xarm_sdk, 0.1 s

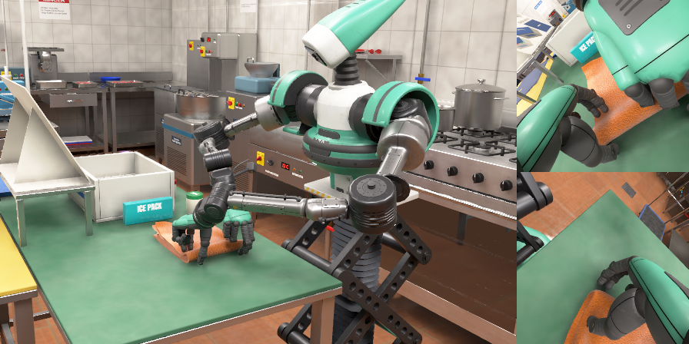R 363 -32 20, 1 -17 -98, -8 98 -17, 51, tips 15 14 124, 24 79 125, 6 80 125, -10 40 66, -21 39 59. L 487 -28 20, 1 -17 -99, -7 98 -17, 50, tips 15 -15 124, 24 -80 125, 6 -80 125, -10 -40 66, -22 -39 59. Base. Camera 1044 1118 548, -53 -82 -24, -84 54 3
right.set_servo_cartesian([363.4, -32.4, 20.1, -169.9, -0.2, -175.4])
right.set_gripper_position(448)
right.move_thumb(14.7, 13.9, 124.1)
right.move_index(23.9, 79.3, 125.5)
right.move_middle(6.5, 79.8, 125.2)
right.move_ring(-9.8, 40.2, 66.2)
right.move_little(-21.0, 39.1, 59.2)
left.set_servo_cartesian([486.7, -28.0, 20.5, -170.1, 0.0, -176.2])
left.set_gripper_position(444)
left.move_thumb(15.3, -14.6, 124.4)
left.move_index(24.1, -79.5, 125.2)
left.move_middle(6.0, -79.8, 125.0)
left.move_ring(-10.1, -40.3, 65.8)
left.move_little(-21.7, -39.3, 59.3)
base.move(0.0, 0.0, 0.0)

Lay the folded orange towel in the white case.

right.set_servo_cartesian([363.6, -33.2, 17.5, -170.0, -0.2, -175.5])
right.set_gripper_position(439)
right.move_thumb(14.8, 15.4, 124.1)
right.move_index(23.9, 78.0, 125.5)
right.move_middle(6.5, 78.2, 125.2)
right.move_little(-21.7, 38.8, 59.4)
left.set_servo_cartesian([486.7, -27.7, 17.2, -170.3, -0.1, -176.2])
left.set_gripper_position(434)
left.move_thumb(15.1, -15.4, 124.3)
left.move_index(23.6, -77.8, 125.2)
left.move_middle(6.0, -77.9, 124.9)
left.move_ring(-10.2, -40.5, 66.1)
left.move_little(-21.4, -39.3, 59.3)
base.move(-0.1, 0.0, 0.0)
